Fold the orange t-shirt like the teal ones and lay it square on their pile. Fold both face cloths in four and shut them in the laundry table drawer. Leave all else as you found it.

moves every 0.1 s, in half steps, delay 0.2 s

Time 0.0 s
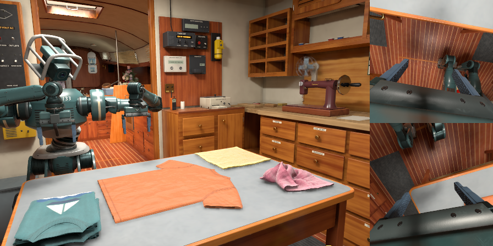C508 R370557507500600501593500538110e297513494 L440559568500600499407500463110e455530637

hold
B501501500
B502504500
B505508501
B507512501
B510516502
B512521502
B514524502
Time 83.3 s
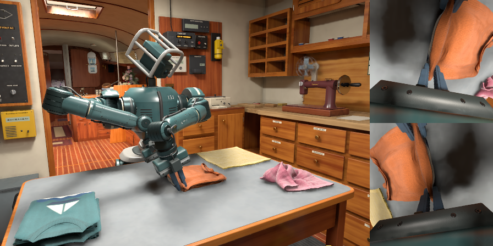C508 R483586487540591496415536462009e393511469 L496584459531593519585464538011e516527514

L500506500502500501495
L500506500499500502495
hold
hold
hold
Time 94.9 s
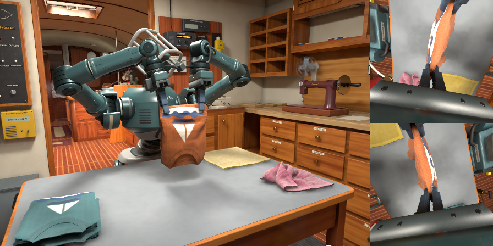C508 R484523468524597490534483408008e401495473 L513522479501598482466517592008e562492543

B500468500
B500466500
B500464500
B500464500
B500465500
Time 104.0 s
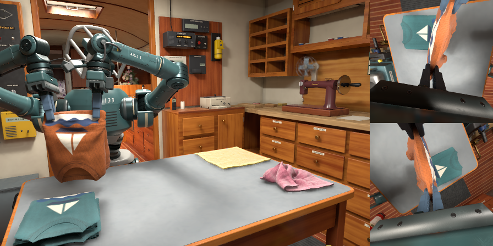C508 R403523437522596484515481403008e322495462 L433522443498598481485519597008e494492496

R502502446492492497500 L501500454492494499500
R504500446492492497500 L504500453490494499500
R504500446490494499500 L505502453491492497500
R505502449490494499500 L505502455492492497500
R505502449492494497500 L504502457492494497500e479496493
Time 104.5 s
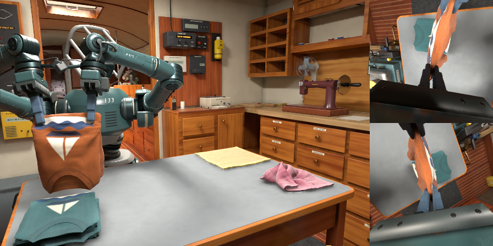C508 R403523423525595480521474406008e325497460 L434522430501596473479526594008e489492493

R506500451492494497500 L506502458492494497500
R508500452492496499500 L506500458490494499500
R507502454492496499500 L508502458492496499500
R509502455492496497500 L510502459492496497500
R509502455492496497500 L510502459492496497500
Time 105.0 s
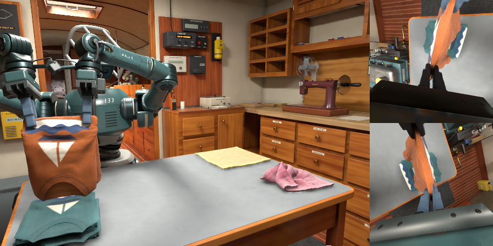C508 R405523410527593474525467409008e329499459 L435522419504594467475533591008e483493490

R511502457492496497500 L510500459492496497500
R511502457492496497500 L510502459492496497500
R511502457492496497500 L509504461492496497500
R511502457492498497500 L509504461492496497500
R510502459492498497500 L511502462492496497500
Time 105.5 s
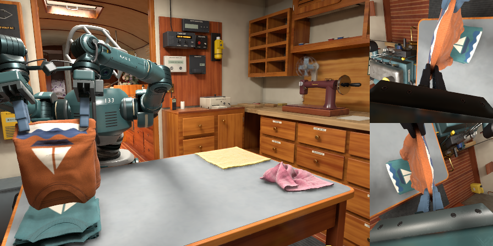C508 R407524398530590470528461412008e335501457 L437523408506592462472539588007e478494487

R510504459492496497500 L511502462492496497500
R510504459492496497500 L510504463492496497500
R511504462494498498500 L510506463492498497500
R511504462494498498500 L512504464492498497500
R512504464492498499500 L512504464493498496500
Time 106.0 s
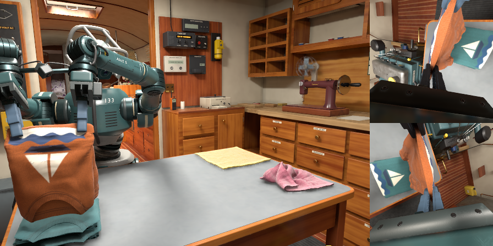C508 R410525387533588465529455416008e341503456 L439524398509590456470544585007e472497485

R512504464492498499500 L514504465493498496500
R512504466494500498500 L513504468492498497500
R508504477496500499500 L509502480
hold
hold
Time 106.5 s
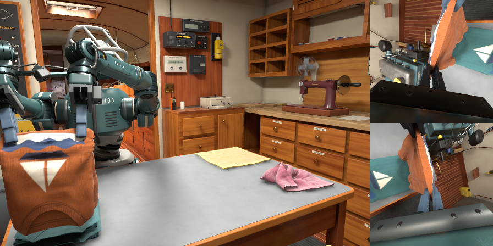C508 R413526378535585461529451418008e350504455 L442525390512587452470550582007e466500482

L500498500
hold
hold
hold
hold
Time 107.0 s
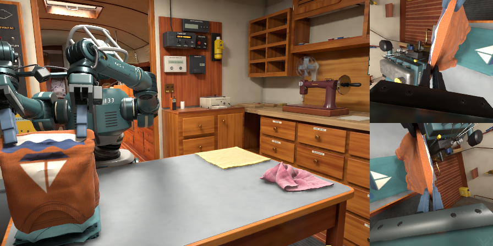C508 R413526378535585460530450419008e351504456 L443525389512587451470550581007e465500482

hold
hold
hold
hold
hold
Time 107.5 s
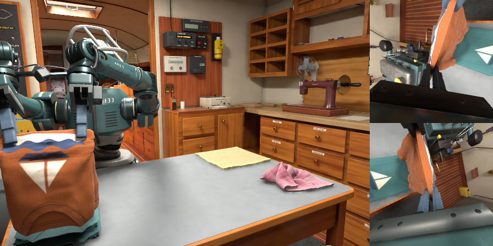C508 R413526378535585460530450419008e351504456 L443525389512587451470550581007e465500482

hold
hold
hold
hold
hold
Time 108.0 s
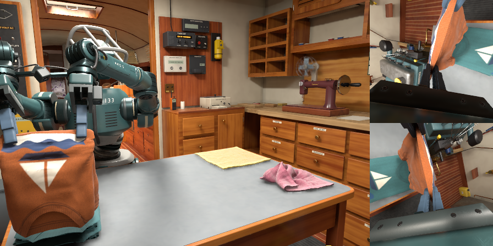C508 R413526378535585460530450419008e351504456 L443525389512587451470550581007e465500482

hold
R501502498 L501502498
R506512489496500499500 L506512489496500499500
R508524482494500498500 L508524482494500498500e502506494
R508530482 L508532482
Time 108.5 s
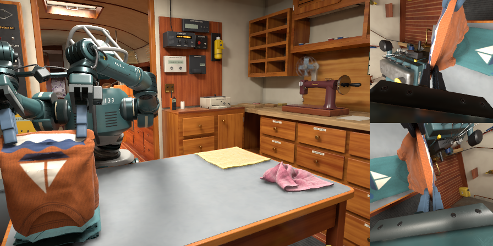C508 R413526377535585460530450419008e351504455 L443525389512586451470550581007e465500482

R506528489496500499500 L506530489496500499500
R503528499 L503530499
R496528505 L498526506
R494526513 L494524513
R492520516 L492522518
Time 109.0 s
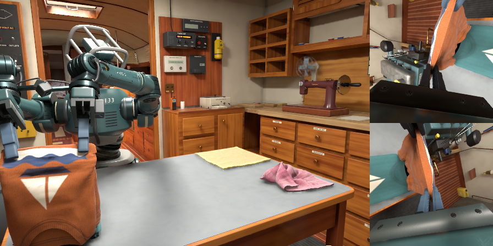C508 R415534375536583457529447420008e351508454 L444533386513585448471553580007e468503481

R493514521 L492516523
R490510524498500499500 L491512526
R488506530 L488506530498500499500
R487506532499500497500 L487504532
R487504532496500499500 L486504533496500499500e525486513
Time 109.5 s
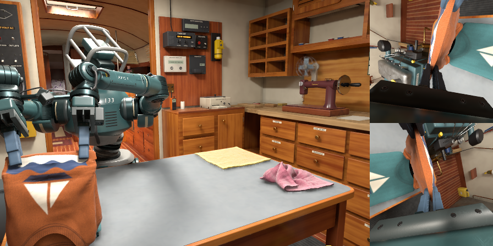C508 R413538380536583457529446421008e342510454 L442537391513584448471553579007e475503483

R486508533494498498500e453496507 L486508533496500499500e525486515
R486512535 L486514535496500499500
R486520535496500499500 L486522535496500499500
R486528533494500498500 L484528535494500498500
R486536535494500498500 L483534537494500498500
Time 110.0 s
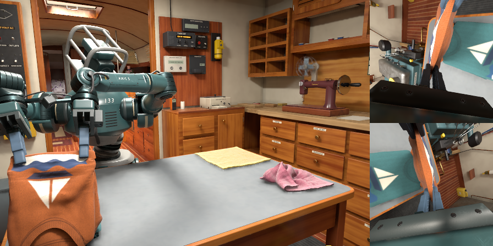C508 R409541389537581454528443423008e330510455 L439540400514582445472557577007e482501486

R484538535495500496500 L483538538494500498500
R485538537493500496500 L485540537494500498500
R485538537492500497500 L485538537494500498500
R485536537492500497500 L485538537495500496500e506498502
R486534535492500497500 L485536537493500496500
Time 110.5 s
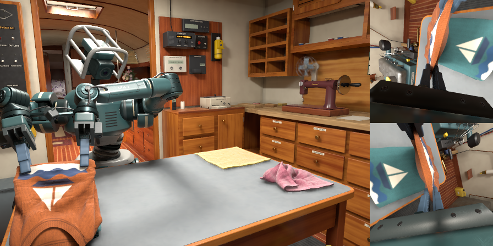C508 R406550398539577449526438426008e318514457 L435549409516579440473562574007e487502488

R486536535494500498500 L485536537492500497500
R488536534494498498500 L486536535494500498500
R489532532492498497500 L488534534494500498500
R487534532492500497500 L486534533492500497500
R488530530493500496500 L488530530492500497500
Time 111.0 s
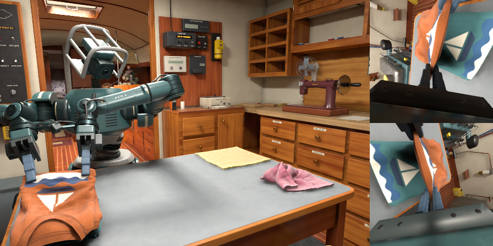C508 R402559407541573445525433430008e310518460 L431558419518574435475567570007e488503488

R490528528493500496500 L488530528493500496500
R491526526492500497500 L491528526493500496500
R491526526492500497500 L491526526492500497500e487504494
R490522522492500497500 L492522525492500497500
R495516515 L493514514
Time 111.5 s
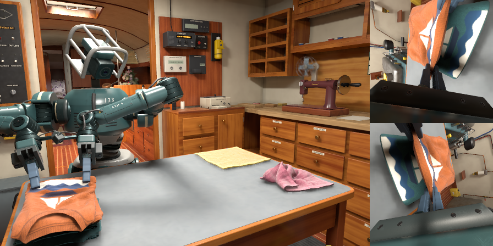C508 R399567415542568440523428435008e304524463 L429566426520569430477572565007e487505486

R499506504
hold
hold
hold
R497506508498500499500 L497506508498500499500
R493512514494500498500 L495512515494500498500
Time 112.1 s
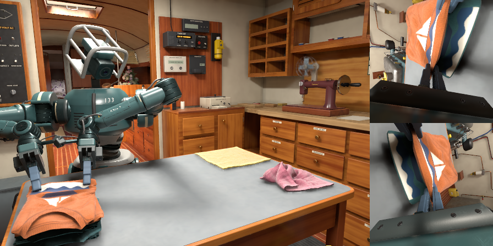C508 R398570417543566438523426437008e302526464 L428569428520567428477574563007e485506486

R492516518494500498500 L492514518
R495512515496500499500 L492512516496500499500
R495510513498500499500 L495510513496498499500
R494508511498500499500e494502504 L496508511
R495506509498500499500e497498503 L495508509498500499500
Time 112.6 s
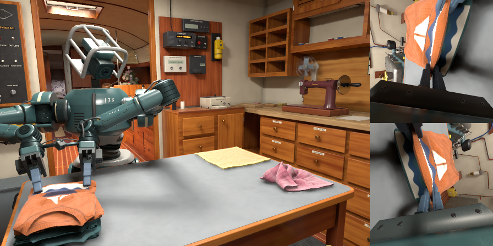C508 R397573420544563436522423440008e300529466 L426572432521564426478577561007e484507485

R497504508498500499500 L497506509
R498502506498500499500 L497504508
R498504506 L498502506
L499502502
hold
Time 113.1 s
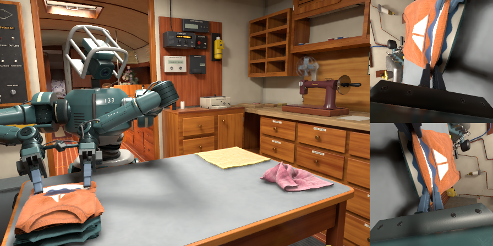C508 R396574422544562435522422441008e299529466 L425573434521563425478577559007e483508484

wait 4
L500500500498500499500
R501498498500500500510 L501498498498500499511
R501494496 L501494496
R502490494500500500519 L502490494500500500515
R503490492 L503490492
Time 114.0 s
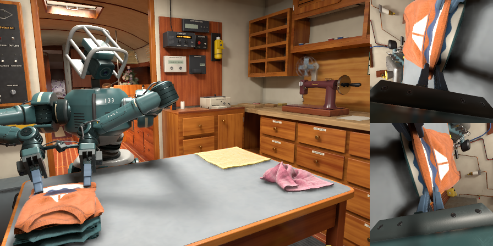C508 R396574422544562435522422441014e299529467 L425573434521563425478578559017e483508484

R502492494500500500507 L502492494500500500507
R501494498 L501494498
R498494506 L499496504
R495498513 L495498513
R491500520 L491498520
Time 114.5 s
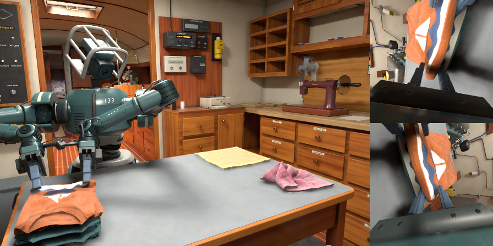C508 R396572421544562435522422441033e299528466 L426571433521563425478578559034e483507484

R486500527 L486498529e486492497
R484500535 L484500535e484490497
R484500541 L484500541
R484496541 L484496539
R486486533 L485486533
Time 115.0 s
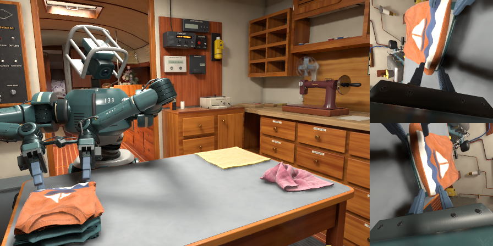C508 R394572428544562435522422441033e296529469 L423571440521563425479578559034e481506484

R488474528 L488474528
R490462524 L490462524
R492464518 L492464518
L497478509
R499496502
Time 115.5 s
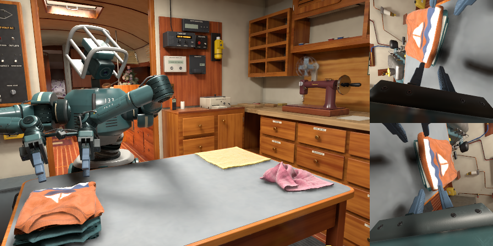C508 R390566436544562435522422441033e292527472 L420565448521563425478578559034e478503484

R501500498
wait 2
B500501500
B500502501
B499503501
B499504501
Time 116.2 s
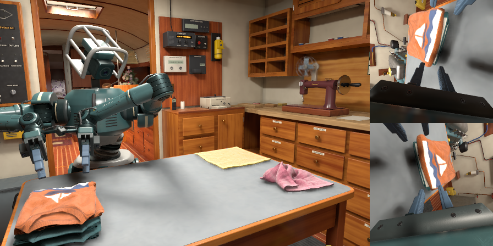C508 R390564437544562435522422441033e291526473 L420563449521563425479578559034e479502484

B499505501
B499506502
B499507502
B499508502
B499508502
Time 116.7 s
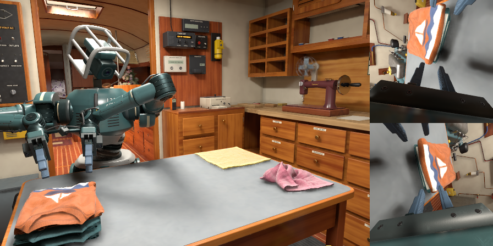C508 R393564438544562435522423441033e294526473 L422563450522563425478578559034e481502486

B498509503
B498509503
B498510503
B499510503
B498511503
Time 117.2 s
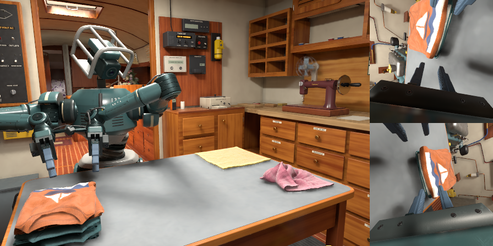C508 R398564440545562436523422441033e299526474 L427563452522563425478578559034e486502488

B498511503
L500500500 B498511503
B498511503
R500500500 B498511503
B498511503
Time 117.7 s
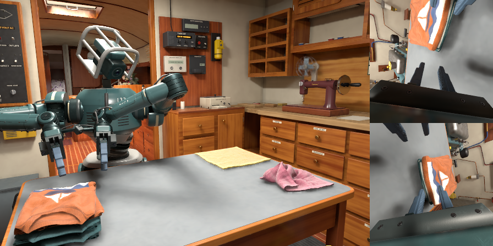C508 R404564442545562436523422441033e305526475 L434563454523563426477578558034e492502491

B499510503
B499509502
B499509502
B498509502
B498508503
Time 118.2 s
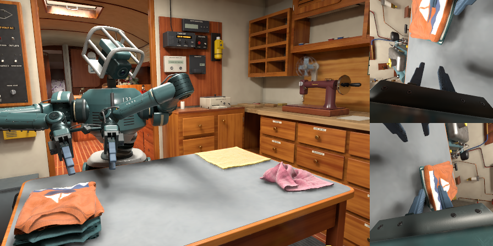C508 R411564444546562437524423441033e311526476 L440563456524563426476578558034e497502494

B499507502
B499506502
B499505501
B499505501
hold
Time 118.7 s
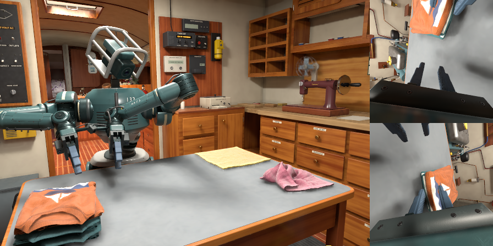C508 R415564445546562437524423442033e315526477 L444563458525563426476578558034e502502497

B500502501
hold
hold
hold
hold
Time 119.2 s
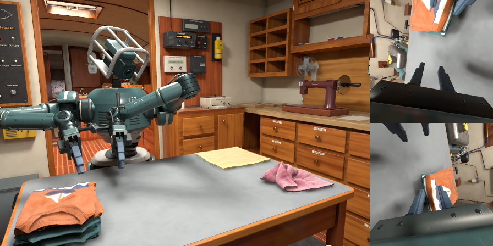C508 R417564446547562437524422442033e317526477 L446563459525563426476578558034e503502498

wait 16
B500501500
hold
hold
hold
hold
hold
hold
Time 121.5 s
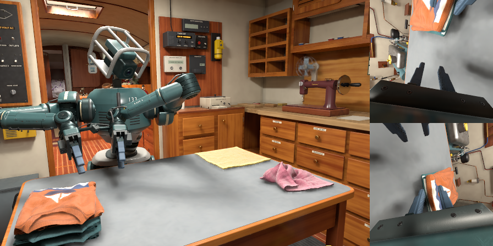C508 R417564446547562437524422442033e317526477 L446563459525563426476578558034e503502498

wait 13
B494500504
B481501512
B468502520
B464502522
B472502517
hold
B499503502
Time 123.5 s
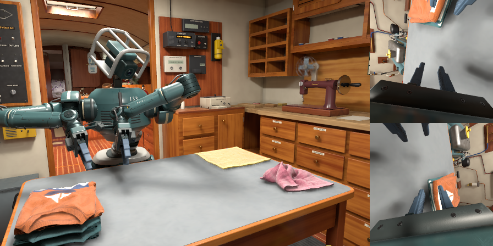C508 R421564457550562439527422443033e319526483 L449563471528563427473578557034e504502512

B503508501
B503515504
B502521506
B502525508
B502529509
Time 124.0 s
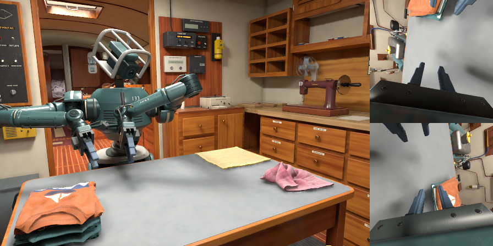C508 R425564461551562440528422443033e323526485 L453563475530563428472578556034e508502517

B502532510
B502535511
B502537512
B503538512
B503538512
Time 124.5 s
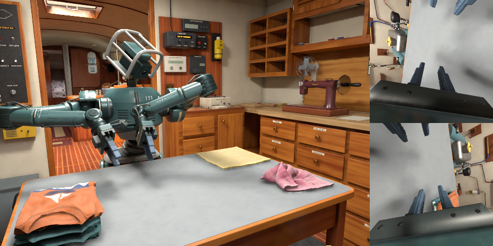C508 R444564465553562442530423444033e341526486 L471563481532563429470578555034e524502525

B503537511
B502534511
B502532510
B502528509
B502524507
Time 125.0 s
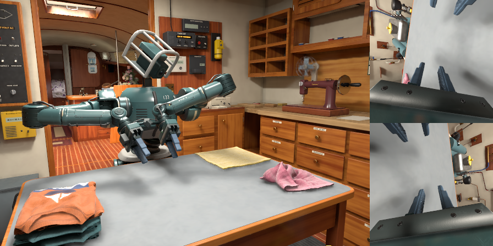C508 R467564471555562444532423446033e364526488 L494563488535563430468578554034e545502534

B502519506
B501514505
B500508503
hold
hold
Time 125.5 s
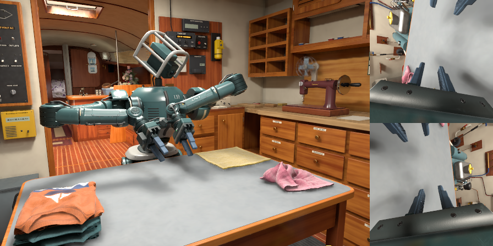C508 R482564476556562446534423447033e378526489 L508563493537563431466578553034e558502541

hold
hold
R496498499505502504500 L522498499502490507504
R492496499511504510500 L541496497503480516509
R490496499513504513500 L552494497504474518500
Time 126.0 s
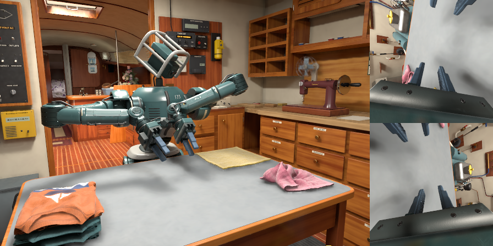C508 R482564476557562446534422447033e378526490 L508563494537563431466578553034e558502541

R490496499513504511500 L550494496504474518505
R488496498513504511500 L550494496502474518500
R489496501513504511500 L552494497502474518505
R490496499513504513500 L552494497504474518500
R490496499514504513500 L550494496504474518504
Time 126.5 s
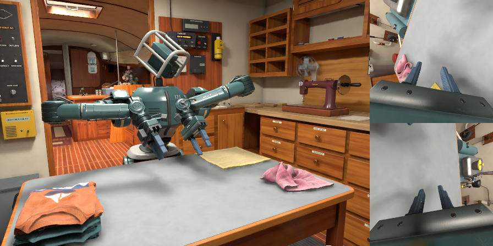C508 R480563476549572451538432437033e379522489 L520562493540571441445569546048e569504547

R490494499514504513500 L550494496504474518500
R489494501513504511500 L548494495504474518505
R487494500513504511500 L548494495504474518500e524502527
R487496500513504511500 L548494495502474518505
R490496499513504511500 L550492496502474518500
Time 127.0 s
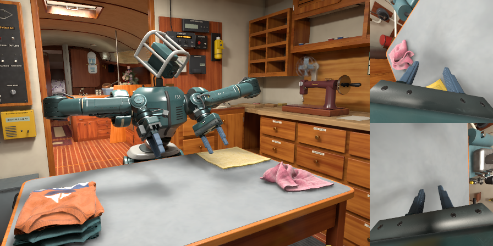C508 R477562476539583460543445428033e382519488 L534560492539579454424557533062e578507555

R490494499513504513500 L550494496504474518504
R489494501513504513500 L548494495504474518500
R489494501513504511500e511484498 L548494495502474518505
R489496501513504511500 L547494497502474518500
R489494501515504512500 L548494495504474518505
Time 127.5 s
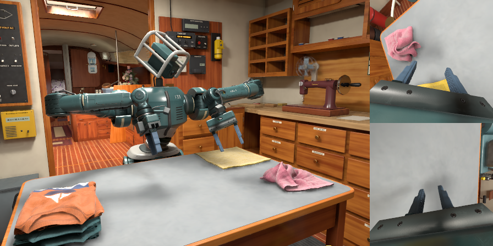C508 R474560476528591469545459421033e384516487 L546559490535587465410542515071e583508561

R487496500514504513500 L548494495505476516500
R489494501513504513500 L548494495503476516505
R489494501513504511500 L547492497502474518500
R489492501513502511500 L548492495504474518504
R487494500513504511500 L546492495504474518500
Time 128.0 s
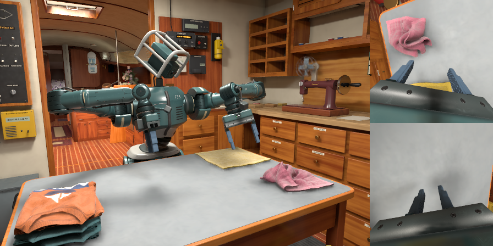C508 R471559476518596480546474415033e387514486 L559557489527593475404526495086e587511566

R489494501513504513500 L546494495504474518505
R489494501513504513500 L548494495502474518500
R489492501513504511500 L548494495502474518505
R489492501513504511500 L548492495502474518500e501498503
R489494501513504511500 L542492495503476516500
